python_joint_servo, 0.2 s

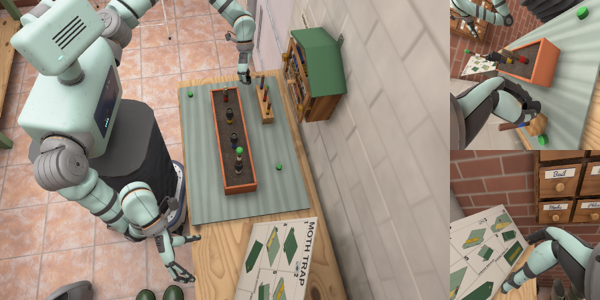R joints 33 17 24 144 52 -164 148, 430 -411 1044, 75 -2 -66, -4 -100 -2, 81, tips 13 -10 103, 18 89 104, 3 90 105. L joints 107 77 -122 94 -36 45 57, 522 285 895, 30 1 -95, 14 99 6, 16, tips 13 -25 104, 19 -53 105, 5 -54 105. Torso joints 217. Base. Camera 531 -505 1857, -6 44 -90, 99 10 -2
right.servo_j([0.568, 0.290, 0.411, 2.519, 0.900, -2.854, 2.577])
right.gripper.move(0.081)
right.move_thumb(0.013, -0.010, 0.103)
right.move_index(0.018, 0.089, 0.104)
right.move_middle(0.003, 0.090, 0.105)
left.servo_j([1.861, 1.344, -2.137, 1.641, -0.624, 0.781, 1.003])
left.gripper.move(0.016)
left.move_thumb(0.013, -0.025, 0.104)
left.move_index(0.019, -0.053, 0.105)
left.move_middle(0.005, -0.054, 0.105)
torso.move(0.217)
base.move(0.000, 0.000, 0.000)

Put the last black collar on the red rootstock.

left.servo_j([1.987, 1.382, -2.164, 1.740, -0.690, 0.858, 1.061])
left.gripper.move(0.001)
left.move_thumb(0.014, -0.034, 0.102)
left.move_index(0.019, -0.049, 0.104)
left.move_middle(0.005, -0.050, 0.104)
